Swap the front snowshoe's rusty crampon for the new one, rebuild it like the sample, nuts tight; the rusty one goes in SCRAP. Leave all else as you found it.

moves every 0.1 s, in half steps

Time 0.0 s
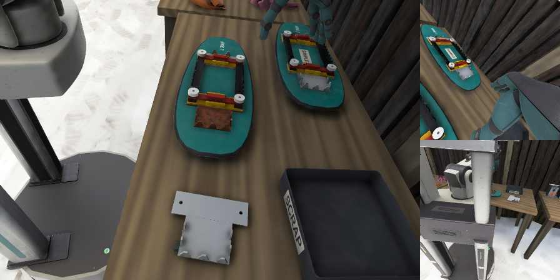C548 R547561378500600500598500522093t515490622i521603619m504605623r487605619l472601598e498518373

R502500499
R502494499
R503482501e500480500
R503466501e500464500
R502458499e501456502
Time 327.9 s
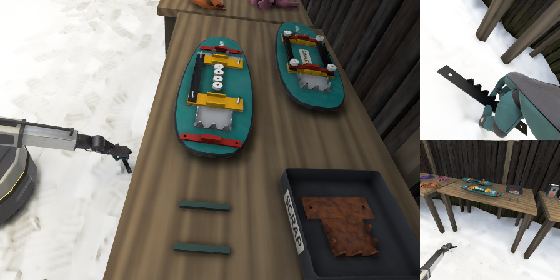C548 R404820490500600500588500548003t518530605i518563605m507533571r492529566l483531557e360759467

R508442462500510500500
R511444447500512500500
R513448437500514500500
R515450432500516500500
R514450429500518500500
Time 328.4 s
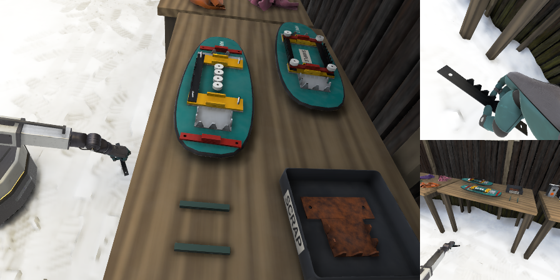C548 R407805475500600500593500537003t518530605i518563605m507533571r492529566l483531557e360746457

R514450429500518500500
R514452429498516500500
R514450429498516500500
R514450429500518500500
R516450428500518500500
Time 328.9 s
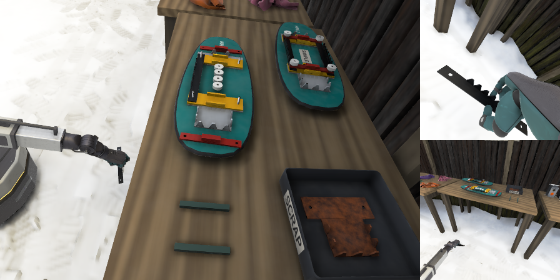C548 R412791455500600501598500521003t518530605i518563605m507533571r492529566l483531557e361734443

R514450431498516500500
R514450431498516500500
R514450429500516500500
R514450429500516500500
R514450431500518500500
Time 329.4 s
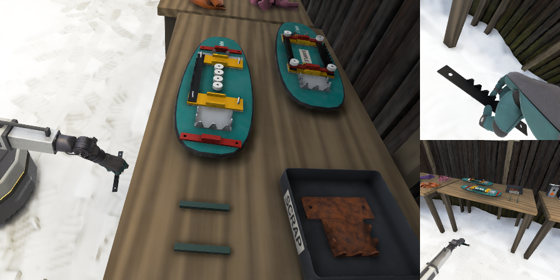C548 R416777436500600501600500506003t518530605i518563605m507533571r492529566l483531557e364722430

R514452431498518500500
R515452432498516500500
R512458441500514500500
R510466452500512500500
R506476466498508500500
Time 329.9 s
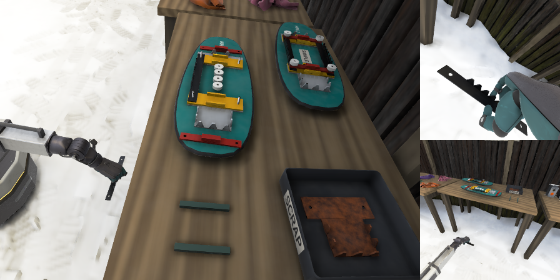C548 R419765419500600501600500491003t518530605i518563605m507533571r492529566l483531557e367712419

R504486479498504500500
R502494489
hold
hold
hold
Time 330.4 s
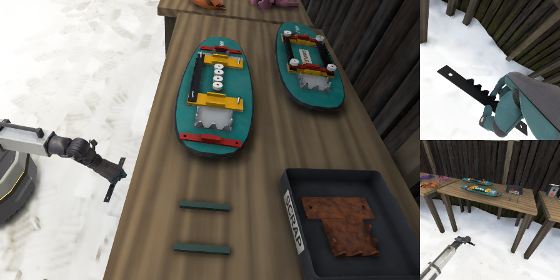C548 R420763416500600500599500489003t518530605i518563605m507533571r492529566l483531557e367710418

hold
R500498500
R500492500
R500486500e500486500
R500478500e500478500
R500470500e500470500
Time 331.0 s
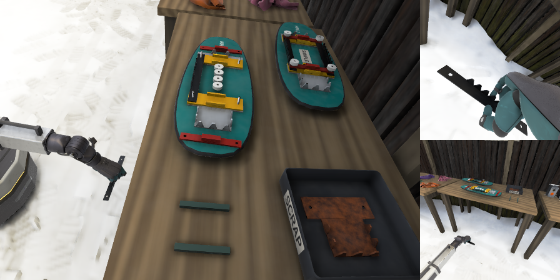C548 R420760416500600500599500489003t518530605i518563605m507533571r492529566l483531557e367707418

R500464500e500464500
R502458500e500458500
R502452500e500452500
R500448498e500450500
R500456498e498458500
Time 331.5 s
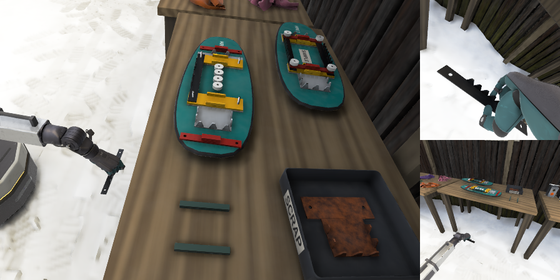C548 R420747416500600500599500489003t518530605i518563605m507533571r492529566l483531557e367695418

R500466500e500466500
R500466500e500466500
R500468500e500468500
R500468500e500468500
R500470500e500468500
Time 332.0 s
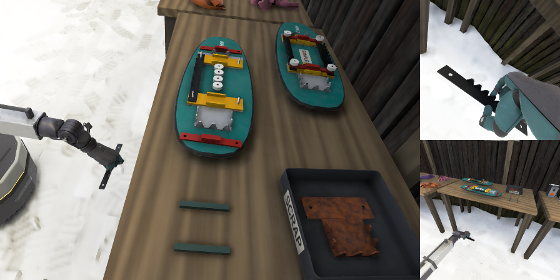C548 R420738416500600500599500489003t518530605i518563605m507533571r492529566l483531557e367686418

R502464500e500464500
R502462498e500462500
R500458498e500458500
R500456500e498456500
R500458500e500458500
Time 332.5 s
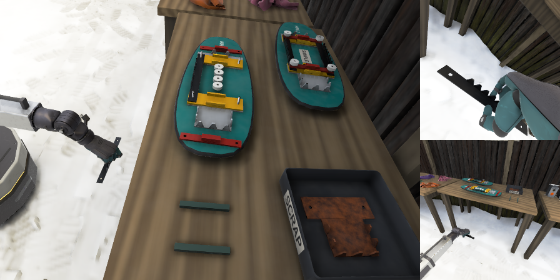C548 R420728416500600500599500489003t518530605i518563605m507533571r492529566l483531557e367675418

R500458500e500458500
R500458500e500458500
R500456500e498456500
R500456498e500456500
R502460498e500460500
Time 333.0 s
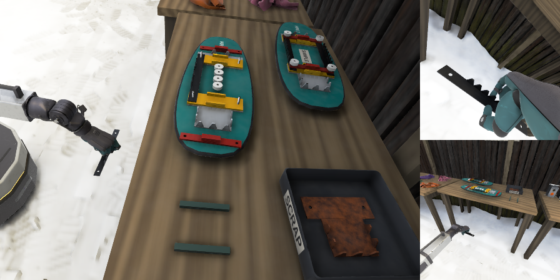C548 R420714416500600500599500489003t518530605i518563605m507533571r492529566l483531557e367663418

R502458500e502458498
R500460500e500460500
R500460500e498460500
R500458500e500458500
R500458500e500458500
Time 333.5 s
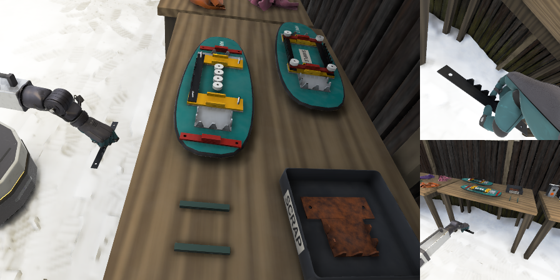C548 R420703416500600500599500489003t518530605i518563605m507533571r492529566l483531557e367651418

R500462500e500462500
R502462498e500462500
R502460498e500460500
R500458500e498458500
R500456500e500456502
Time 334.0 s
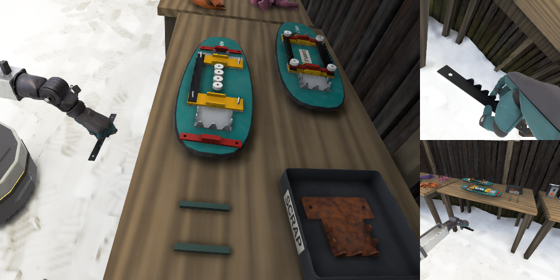C548 R420692416500600500599500489003t518530605i518563605m507533571r492529566l483531557e367640418

R500456500e498456500
R500460498e500460500
R500466498e500466500
R500472500e498470500
R502478500e500476500
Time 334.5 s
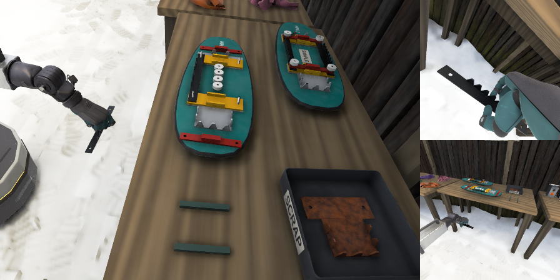C548 R420682416500600500599500489003t518530605i518563605m507533571r492529566l483531557e367630418

R502486500
R500494498
hold
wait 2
R500498500
R500492500e500492500
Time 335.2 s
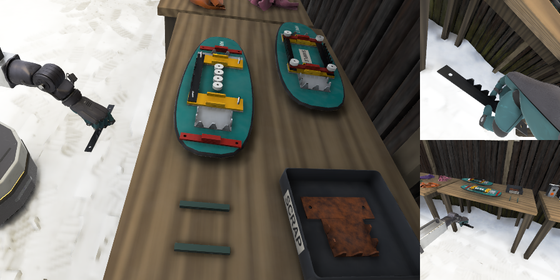C548 R420681416500600500599500489003t518530605i518563605m507533571r492529566l483531557e367628418

R500484500e500484500
R502478500e500478500
R502472500e500472500
R500464498e500464500
R500458498e498458500
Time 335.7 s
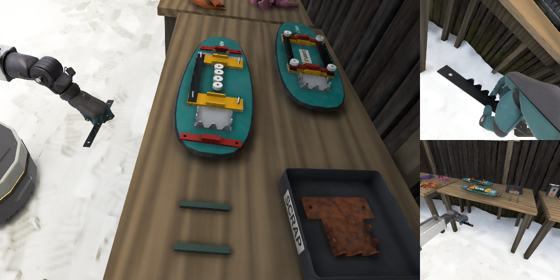C548 R420674416500600500599500489003t518530605i518563605m507533571r492529566l483531557e367621418

R500450498e500452500
R500454500e500456500
R502460500e500462500
R502464500e502464500
R500464498e500464500
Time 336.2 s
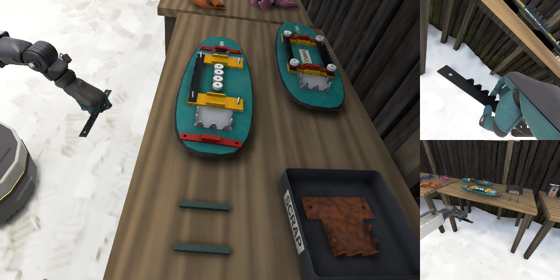C548 R420662416500600500599500489003t518530605i518563605m507533571r492529566l483531557e367610418

R500468498e498468500
R500466500e500466500
R502466500e500466500
R502462500e500462500
R500458498e500458500
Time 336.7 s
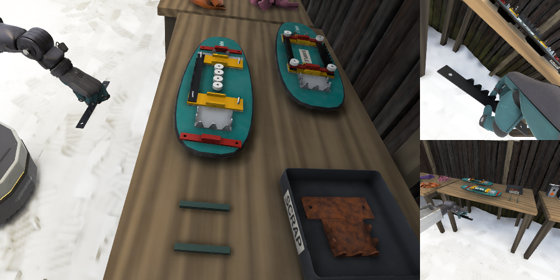C548 R420653416500600500599500489003t518530605i518563605m507533571r492529566l483531557e367600418

R500460498e498460500
R500458500e500458500
R502458500e498458502
R502458498e500458500
R500456498e500456500
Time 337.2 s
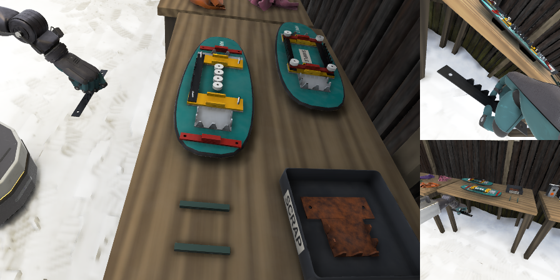C548 R420641416500600500599500489003t518530605i518563605m507533571r492529566l483531557e367588418

R500458500e498458500
R500458500e500458500
R500458498e500458498
R502462498e500462500
R502460500e500460500
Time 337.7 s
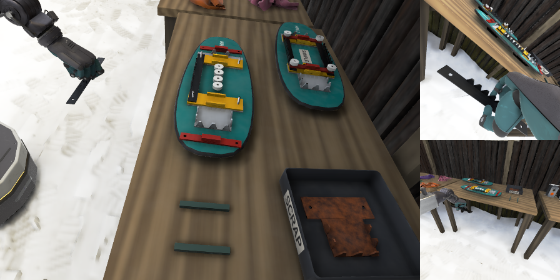C548 R420630416500600500599500489003t518530605i518563605m507533571r492529566l483531557e367577418

R500458500e500458500
R500460498e498460500
R502458498e500458500
R502454500t501505497i500496498r500501498e500454500
R500456500e498456500
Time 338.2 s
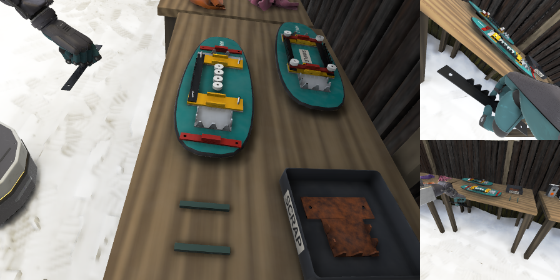C548 R420618416500600500599500489003t518530605i518563605m507533571r492529566l483531557e367565418

R500456498e498456500
R500454498e500454500
R500456500e500456500
R502458500e500458500
R502462498e500460500
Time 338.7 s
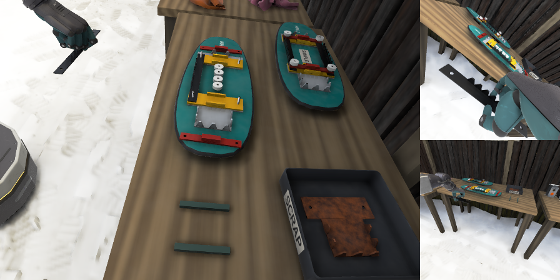C548 R420607416500600500599500489003t518530605i518563605m507533571r492529565l483531557e367553418

R500466498e500464500
R500472498e498472500
R500480500e500480500
R502488500e500488500
hold
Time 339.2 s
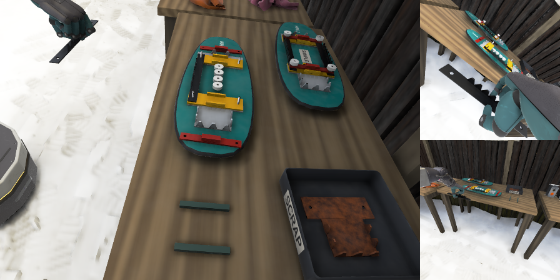C548 R420599416500600500599500489003t518530605i518563605m507533571r492529565l483531557e367546418

R500498498
hold
hold
hold
B502500500
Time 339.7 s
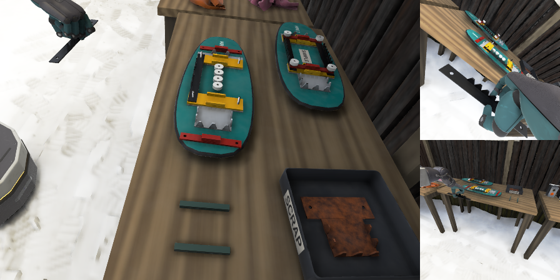C548 R420599416500600500599500489003t518530605i518563605m507533571r492529565l483531557e367546418

B508500500
B515500500
B523500499
B530500499
B537500499
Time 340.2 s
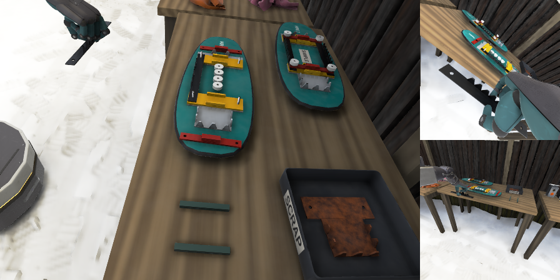C548 R432599415500600500599500489003t518530605i518563605m507533571r492529565l483531557e377546417

B543500499
B548500499
B553500498
B557500498
B560500498
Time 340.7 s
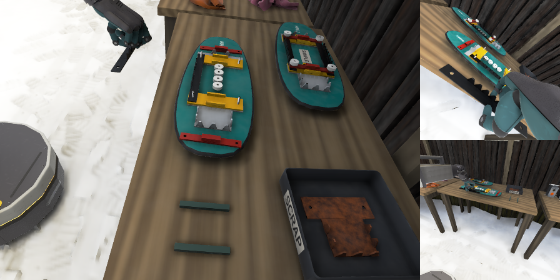C548 R460599411500600500599500488003t518530605i518563605m507533571r492529565l483531557e405546414

B562500498
B563501498
B564501499
B564500499
B563500498
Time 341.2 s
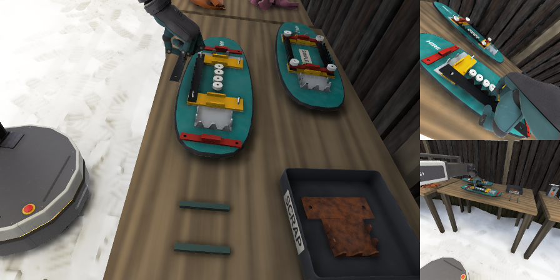C548 R495599408500600500599500488003t518530605i518563605m507533571r492529565l483531557e439546411

B560500498
B557500498
B553500499
B548500499
B542500499
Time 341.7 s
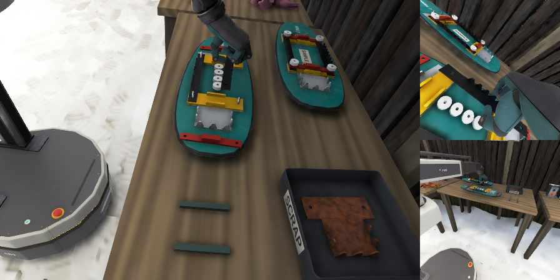C548 R525599404499600500599501487003t518530605i518563605m507533571r492529565l483531557e470546407

Rt499505497 B535500499
B529500499
B522500499
B515500499
B507500500
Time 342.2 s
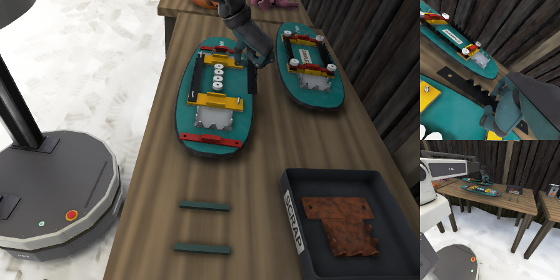C548 R537599402499600500599501487003t517530605i518563605m507533571r492529565l483531557e485546405

hold
hold
hold
hold
R492502510498500500500
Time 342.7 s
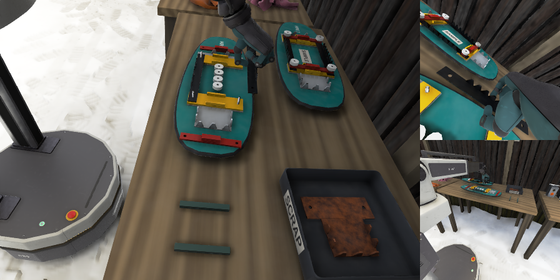C548 R537599403500600499599500487003t517530605i518563605m507533571r492529565l483531557e485546405

R482506520
R476518525498500498500
R478532525496500499500
R487538515
R496532503
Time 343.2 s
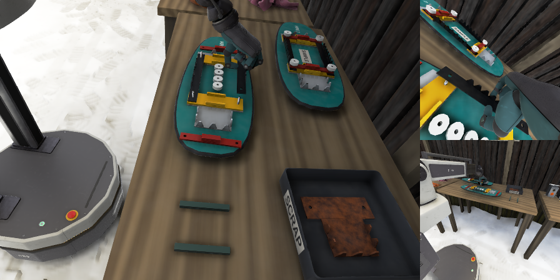C548 R532605408500600497599499487003t517530605i518563605m507533571r492529565l483531557e479551411

R502518498
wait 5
R502500498
hold
Rt501505496i500497499
hold
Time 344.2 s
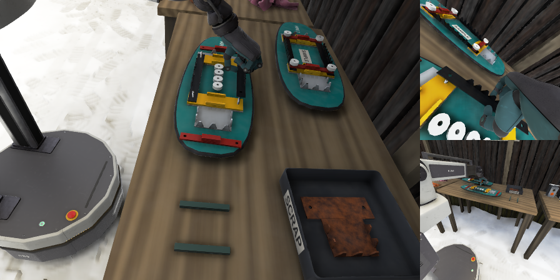C548 R532607408500600497599499487003t517531605i518564605m507533571r492529565l483531557e480553411

hold
R500502500
R498504500
R500506498
R501506496
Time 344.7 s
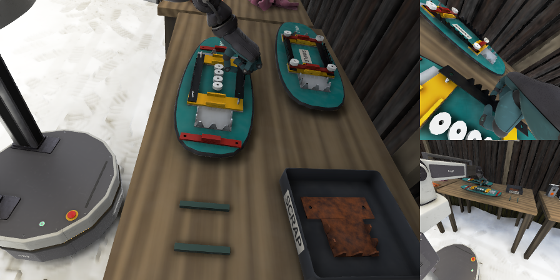C548 R532608408500600497599499487003t518531604i518564605m507533571r492529565l483531557e479554411

R502504498500500502500
R502502502
hold
R498502500
hold
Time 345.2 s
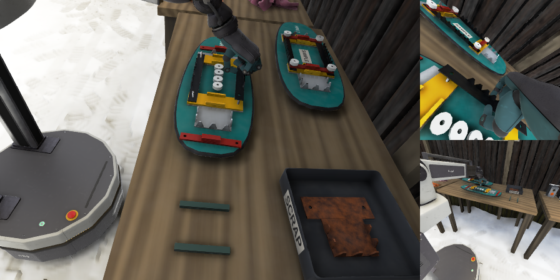C548 R532609408499600497599500487003t518531604i518564605m507533571r492529565l483531557e480554411

R498502498502500500500
R500504498504500499500
R502504498
R504504497504500499500
hold
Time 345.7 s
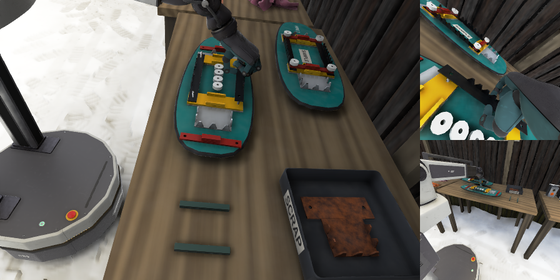C548 R532610408500600500599500487003t518531604i518564605m507533571r492529565l483531557e480555410

R502504498502498500500
hold
R502504498502502502500
R500504498t500503498i501495498
hold
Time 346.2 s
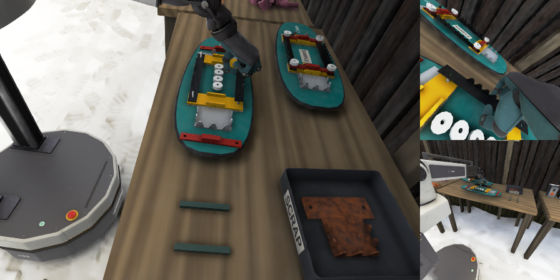C548 R532610408500600501599500487002t518531603i518564605m507533571r492529565l483531557e480555410

R502504500
hold
hold
R502498500
R502492500
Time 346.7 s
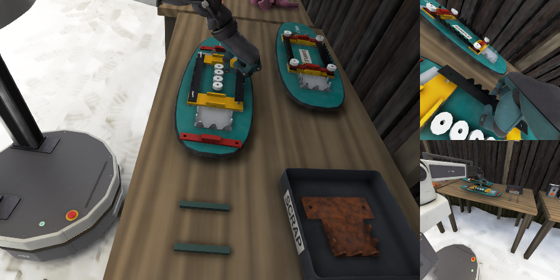C548 R532609408500600501599501487003t518531604i518564605m507533571r492529565l483531557e480555410

R502488500
R500488498
R500492498
hold
hold
hold
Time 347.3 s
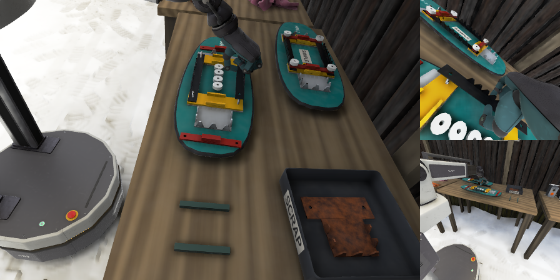C548 R532607408499600501599501487003t518531604i518564605m507533571r492529565l483531557e480553410

R502500500494498499500
R500498500487496498500
R500498498
hold
hold
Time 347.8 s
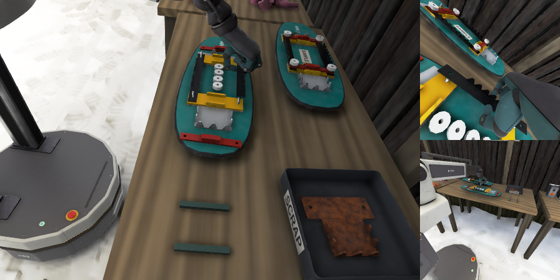C548 R532607408500600495599499488003t518531604i518564605m507533571r492529565l483531557e479553411

hold
R500504498498500502500
R500506498496500503500
R500506500
R500506500
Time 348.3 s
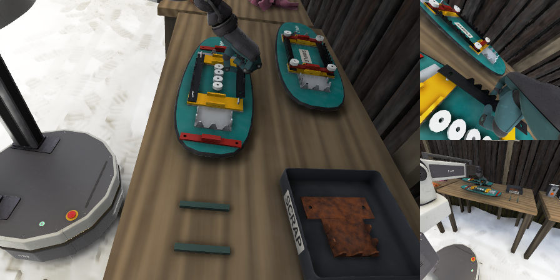C548 R532608408499600494599500488003t518531604i518564605m507533571r492529565l483531557e480554412

R502504498
R504504497
R501502496
R497502496
Rt499503498i501495498
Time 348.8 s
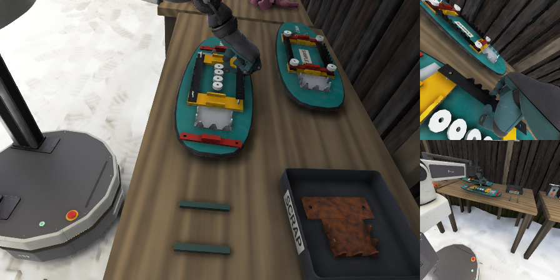C548 R532609408499600494599500489003t519531604i518564605m507533571r492529565l483531557e480554412

R498502498
R500504500502500500500
R502504500504500499500
R504504497504500501500
R502504498504500501500
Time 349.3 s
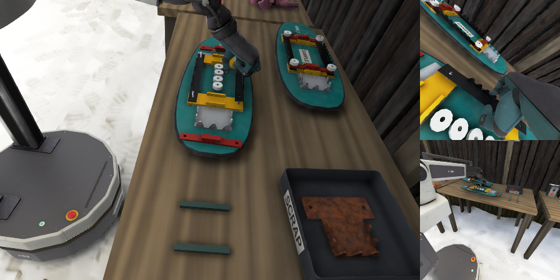C548 R532610408499600495599500488003t518531604i518564605m507533571r492529565l483531557e480555411

R502502498
R502500498502498500500
R500500498502500500500
R498500498
hold
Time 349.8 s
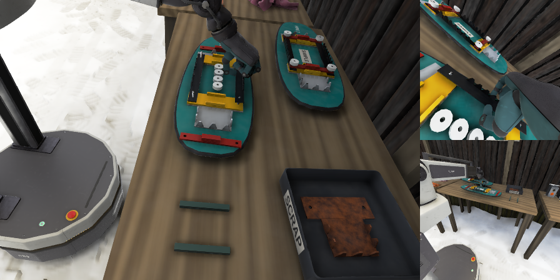C548 R532610408499600498599501488002t518531604i518564605m507533571r492529565l483531557e480555410

R500500498
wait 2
R502506498
R502512498
R500514498
R500512498
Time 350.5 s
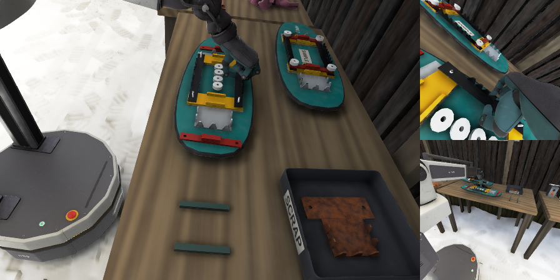C548 R532613408499600498599501488002t518531604i518564605m507533571r492529565l483531557e480557410

R500512498
R500512500
hold
R500502498
hold
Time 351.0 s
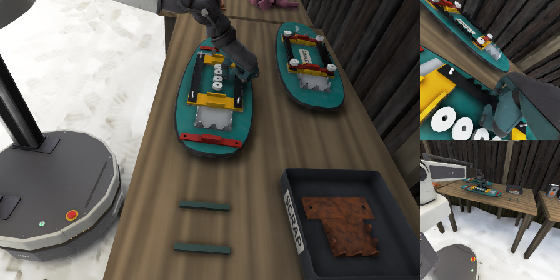C548 R532615408499600498599501488002t518531604i518564605m507533571r492529565l483531557e480559410

hold
Rt499502499i500496498
Rt500501500i500499500r500500499
Rt500499500i500501500r499500500l500500501
Rr499500500l499500500
Rt500498500i500501500r500500499l501500500
Rr500500499l501500500
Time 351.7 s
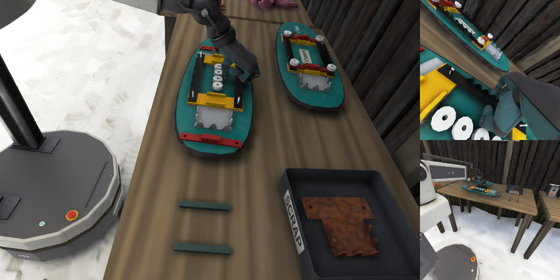C548 R531615408499600498599501488005t518530604i518566605m507533571r492529566l483530557e480559410

Rt500497500i500503500
Rt500496500i500505500m500501505r500500503l500500503
R502500500i499504500m500502510r500501507l500501508
Rt499498500i499502500m500502511l500500506
Rm500502509r499502505l500500506
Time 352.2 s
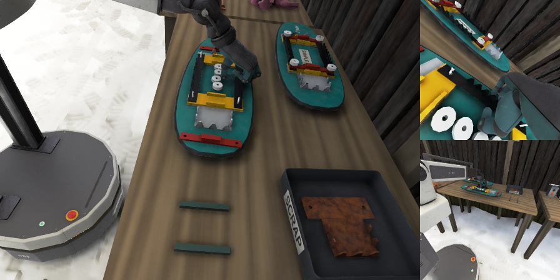C548 R532615408499600498599501488012t518526604i517571605m507534580r492530572l483531563e480559410

Rm500502506r499501503l499501506
Rr499501503
Rr500500502l500502504
Rr500500502
R500498498l500501502
R500488498
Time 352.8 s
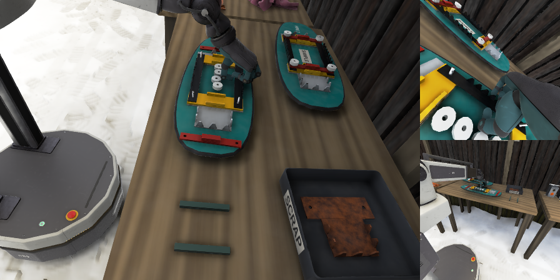C548 R531614408499600498599501488013t517525604i517571605m507536586r491531578l482532570e480559410

R500474498
R502454500
R502440500
R500450498
R500466498
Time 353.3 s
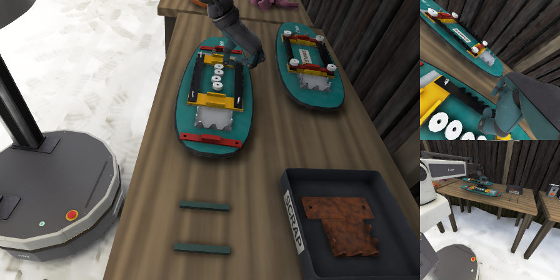C548 R531602408499600498599501488013t517525604i517571605m507536586r491531578l481532570e479549410

R502484498m500500501
R502494500
hold
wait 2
Rt501497503i500504505m499502504
Rt502489512i500514513m498514520
